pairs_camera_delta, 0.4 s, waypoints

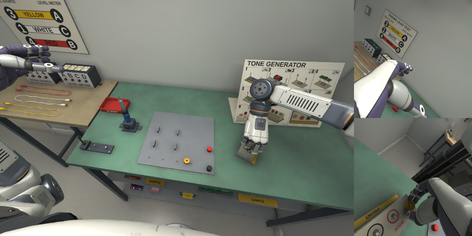R 292 111 584, 0 65 76, -17 75 -64, 20, tips 15 29 125, 24 64 125, 6 64 126, -10 40 66, -21 40 59. L -335 -156 393, 67 -29 68, 69 59 -42, 96, tips 15 12 123, 21 -106 124, 4 -106 125, -13 -107 122, -28 -104 102. Base. Camera 1447, 0 -65 -76

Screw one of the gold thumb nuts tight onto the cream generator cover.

R: position x=+1 y=+0 z=+0 rotation rx=+0.0 ry=+2.0 rz=+2.3 grip=-18 thumb thumb_x=+1 thumb_y=+15 thumb_z=-4 index index_x=-1 index_y=-7 index_z=-2 middle middle_x=+0 middle_y=-7 middle_z=-3 ring ring_x=+0 ring_y=+0 ring_z=-3 little little_x=+0 little_y=+0 little_z=-3 | L: position x=+0 y=+0 z=+0 | base forward=+0 left=+0 turn_left=+0.0
